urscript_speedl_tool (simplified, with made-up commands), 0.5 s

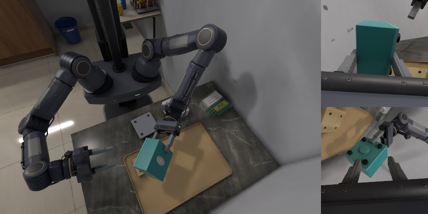R -157 618 142, 91 24 33, -8 -69 72, 55. L 25 647 187, -38 1 -92, -76 56 32, 67. Base. Camera 818, 4 86 51, 100 -5 0

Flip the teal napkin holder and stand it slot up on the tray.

right: speedl(in_tool([-0.002, 0.019, -0.052, 0.00, 0.00, 0.00]), a=5)
right: rq_move(126)
left: speedl(in_tool([-0.072, -0.019, -0.024, -0.18, -0.10, 0.63]), a=5)
left: rq_move(133)
set_base([0.000, 0.000, 0.000])
